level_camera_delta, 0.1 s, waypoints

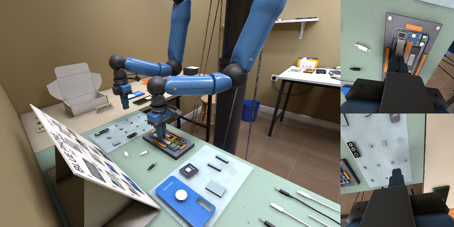R -253 351 791, 0 100 0, -71 0 70, 0. L -60 412 593, 0 100 0, 71 0 70, 7. Base. Camera 1252, -3 46 89, 100 6 0

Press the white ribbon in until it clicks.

L500500500501500500493 B500500500
